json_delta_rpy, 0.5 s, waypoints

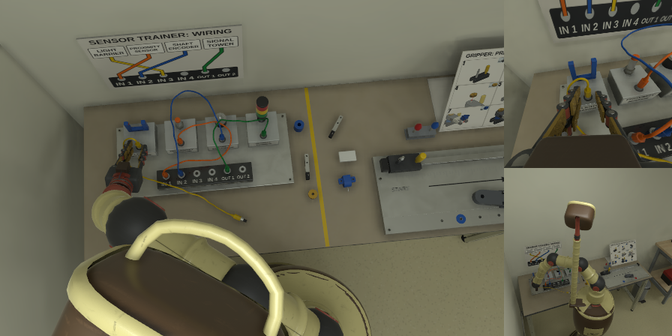R 390 611 93, 75 20 -63, 25 -97 0, 32. Camera 77 146 1485, 25 8 -96, 30 -95 0

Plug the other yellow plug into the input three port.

{"arm": {"position": {"x": -73.1, "y": -35.4, "z": 79.5}, "rotation": {"roll": -1.2, "pitch": 3.6, "yaw": 5.8}}}
